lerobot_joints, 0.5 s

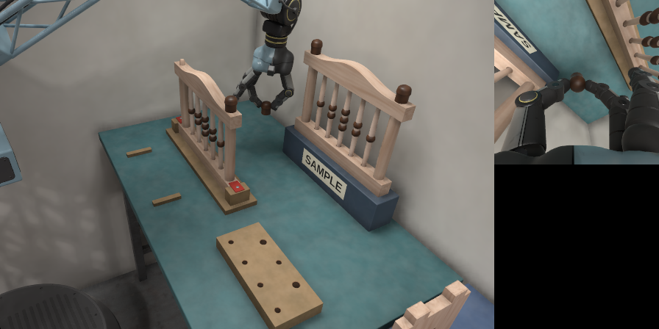R joints 29 54 39 76 -32 64 -121, 848 -96 206, -4 3 -100, -70 72 5, 23, tips 0 -23 175, 30 99 175, 0 24 177, -30 98 175. Torso joints 536. Base. Camera 146 -923 758, 49 64 -59, 81 -59 4
{"j1.pos": 29.4, "j2.pos": 53.5, "j3.pos": 38.7, "j4.pos": 76.1, "j5.pos": -32.0, "j6.pos": 63.8, "j7.pos": -121.4, "grip.pos": 15, "thumb_x.pos": 0.0, "thumb_y.pos": -22.6, "thumb_z.pos": 175.4, "index_x.pos": 30.3, "index_y.pos": 98.9, "index_z.pos": 174.8, "middle_x.pos": 0.0, "middle_y.pos": 23.6, "middle_z.pos": 177.4, "ring_x.pos": -30.3, "ring_y.pos": 97.9, "ring_z.pos": 175.0, "t1.pos": 535.8, "forward.pos": 0.0, "left.pos": 0.0, "turn_left.pos": 0.0}

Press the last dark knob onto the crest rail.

{"j1.pos": 23.7, "j2.pos": 52.0, "j3.pos": 44.6, "j4.pos": 71.5, "j5.pos": -33.4, "j6.pos": 72.1, "j7.pos": -130.1, "grip.pos": 5, "thumb_x.pos": 0.0, "thumb_y.pos": 2.5, "thumb_z.pos": 164.3, "index_x.pos": 30.3, "index_y.pos": 92.6, "index_z.pos": 177.1, "middle_x.pos": 0.0, "middle_y.pos": -15.3, "middle_z.pos": 158.4, "ring_x.pos": -30.3, "ring_y.pos": 92.9, "ring_z.pos": 177.0, "t1.pos": 536.6, "forward.pos": 0.0, "left.pos": 0.0, "turn_left.pos": 0.0}
